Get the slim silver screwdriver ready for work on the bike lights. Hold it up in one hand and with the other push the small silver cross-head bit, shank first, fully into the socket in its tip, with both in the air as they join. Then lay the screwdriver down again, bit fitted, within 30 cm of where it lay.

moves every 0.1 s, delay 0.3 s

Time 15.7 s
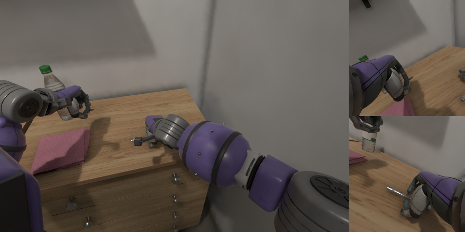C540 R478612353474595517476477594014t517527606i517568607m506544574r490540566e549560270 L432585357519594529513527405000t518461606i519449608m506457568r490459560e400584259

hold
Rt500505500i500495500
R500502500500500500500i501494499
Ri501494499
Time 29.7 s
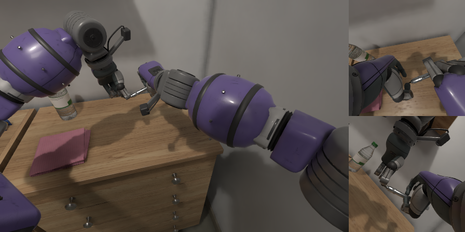C540 R480570370483580558453442567001t519534607i520555608m506545562r490544555e553543273 L462576361542588477547457423010t517471606i518435607m506457574r490460566e404551301

R490525473484506506500 L482497496
R488527471483507506500 L481497496
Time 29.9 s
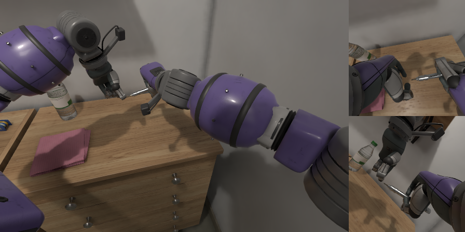C540 R481572367483583553455445571001t519534607i519555608m506545562r490544555e555543273 L458576360542588477547457423010t517471606i518435607m506457574r490460566e400547299

R488530471483507505500i502491494r500499501 L482497497e482456484
R488533472483506505500t500511495i502489493m500500501 L485497497e486432482
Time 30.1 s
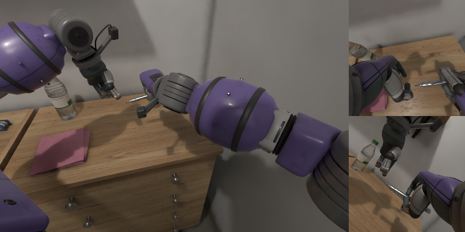C540 R479578361481588544461452579001t519534607i519555608m506545562r490544555e555545273 L455575359542588477547457423010t517471606i518435607m506457574r490460566e397543296

R489539473485505505500 L485496497e493439485
R491543477488504504500t500510496i501490493 L488497497e497464488
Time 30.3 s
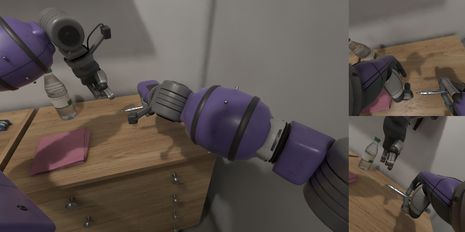C540 R476584355480592534467461586001t519534607i519555608m506545562r490544555e555548272 L451575358542588477547457423010t517471606i518435607m506457574r490460566e393535293

R494542484492503502500t500508497i499491494 L489497499
R496538490495501501500t501508496 L491499499
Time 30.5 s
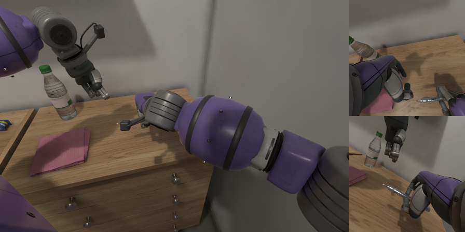C540 R474593348477594524472470591001t519534607i522555608m506545563r490543556e554552271 L448574357542588477547457423010t517471606i518435607m506457574r490460566e392521290

R498528494498500501500i497491494
R499520496499501501500 L499500500
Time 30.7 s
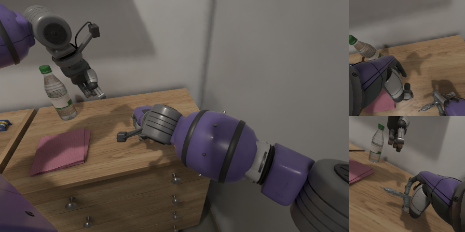C540 R472602345476595518475476594001t518533607i524554608m506545563r490543556e553557270 L445573357542588477547457423010t517471606i518435607m506457574r490460566e391516288

R500512498
R500504499 L500500500
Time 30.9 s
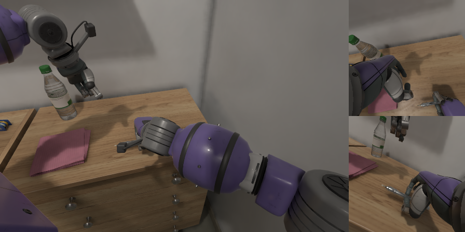C540 R472609343475595516475477594001t518534607i520555608m506545563r490543556e552560269 L444573357542588477547457423010t517471606i518435607m506457574r490460566e391515287

hold
hold
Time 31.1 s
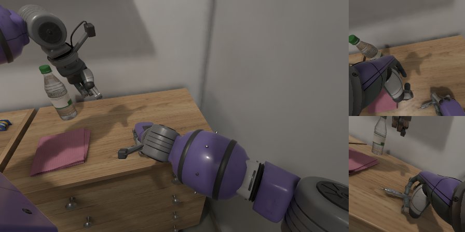C540 R472612342475595516476478595001t518533607i524554608m506545563r490543556e551562268 L444573357542588477547457423010t517471606i518435607m506457574r490460566e391515287

Rt503509495i497491493
hold
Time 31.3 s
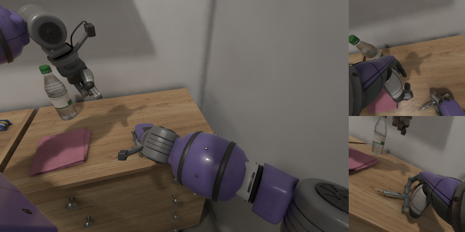C540 R472612342475595516476478595001t518533607i524554608m506545563r490543556e551562268 L444573357542588477547457423010t517471606i518435607m506457574r490460566e391515287

hold
hold
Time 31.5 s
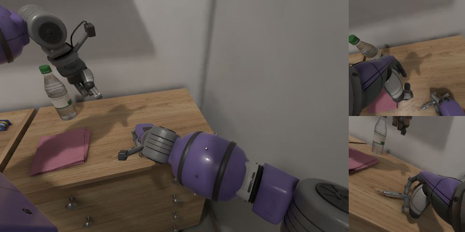C540 R472612342475595516476478594001t518533608i525554608m506545563r490543556e551562268 L444573357542588477547457423010t517471606i518435607m506457574r490460566e391515287

hold
hold
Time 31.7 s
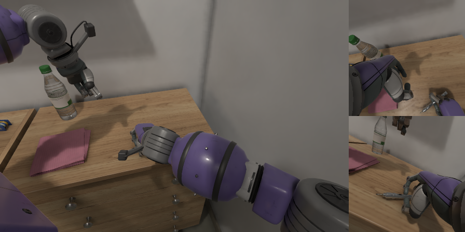C540 R472612342475595516476478594001t517533608i526554608m506545563r490543556e551562268 L444573357542588477547457423010t517471606i518435607m506457574r490460566e391515287

R500501500
R500502500
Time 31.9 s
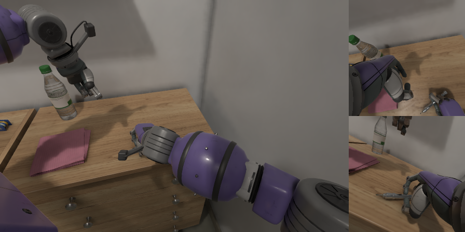C540 R472612342475595516476478594001t517533608i526554608m506545563r490543556e551562268 L444573357542588477547457423010t517471606i518435607m506457574r490460566e391515287

R500503500
R500503500t504510494i494492494
R500503500
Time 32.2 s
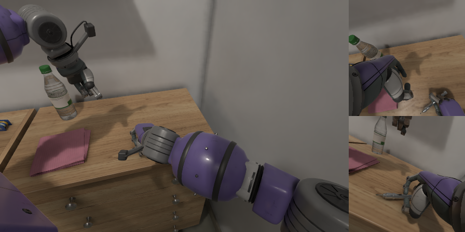C540 R472612342475595516476478594001t517533608i526554608m506545563r490543556e551563268 L444573357542588477547457423010t517471606i518435607m506457574r490460566e391515287

R500503500
R500500500t502508496i502493496
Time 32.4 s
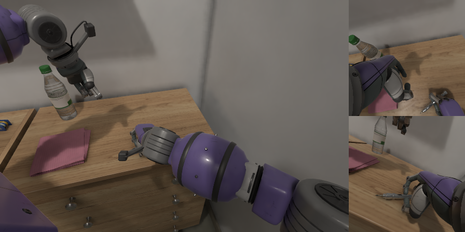C540 R472612342475595516476478594001t517533608i526554608m506545563r490543556e551563268 L444573357542588477547457423010t517471606i518435607m506457574r490460566e391515287

Rt501509496i502492496
hold
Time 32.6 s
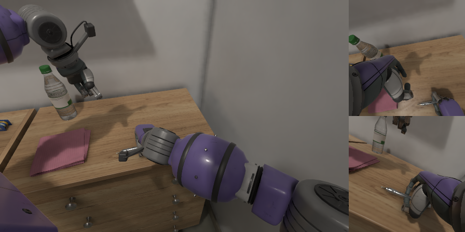C540 R472613342475595516476478594001t520534606i519555608m506545563r490543556e551563268 L444573357542588477547457423010t517471606i518435607m506457574r490460566e391515287

Ri501491495
hold
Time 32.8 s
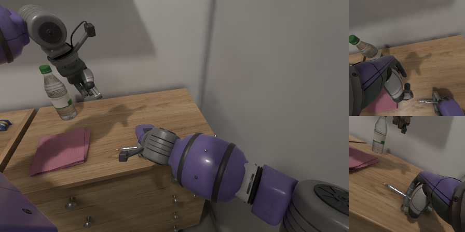C540 R472613342475595516476478594001t520534606i519555608m506545563r490543556e551563268 L444573357542588477547457423010t517471606i518435607m506457574r490460566e391515287

hold
hold
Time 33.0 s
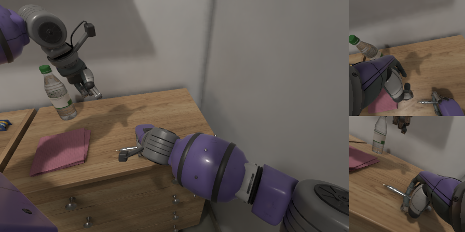C540 R472613342475595516476478595001t520534606i520555608m506545563r490543556e551563268 L444573357542588477547457423010t517471606i518435607m506457574r490460566e391515287

Rt500507497i501493496
Rt500503499i500497499
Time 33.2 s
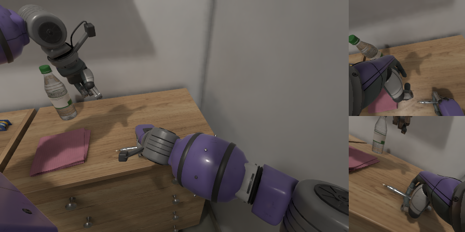C540 R472613342475595516476478594001t520534606i519555608m506545563r490543556e551563268 L444573357542588477547457423010t517471606i518435607m506457574r490460566e391515287

R500500501t500499500i500501500
hold
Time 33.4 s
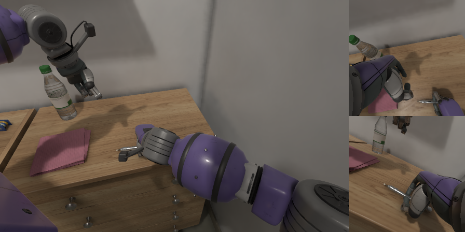C540 R472613342475595516476478594001t520534606i519555608m506545563r490543556e551563268 L444573357542588477547457423010t517471606i518435607m506457574r490460566e391515287

Rt500498500i500502500
Rt500497500i500502500
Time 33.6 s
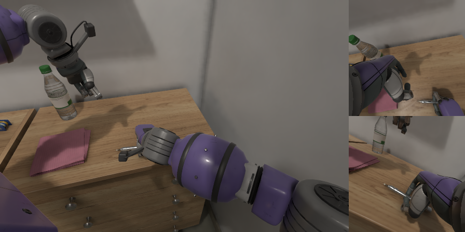C540 R472613342475595516476478594001t520534606i519555608m506545563r490543556e551563268 L444573357542588477547457423010t517471606i518435607m506457574r490460566e391515287

Rt500494500i500506500m500500501r500500501
Rt498490500i498512499m500499505r500498505
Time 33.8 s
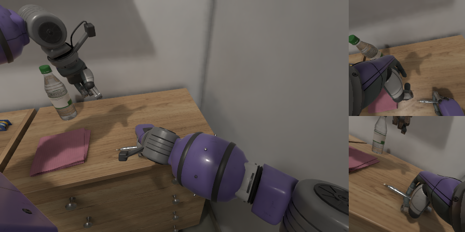C540 R472613342475595516476478594003t520533606i518557608m506545563r490543556e551563268 L444573357542588477547457423010t517471606i518435607m506457574r490460566e391515287

Rt497487500m500498507r500499505
Rt496488500m500499507r500499505
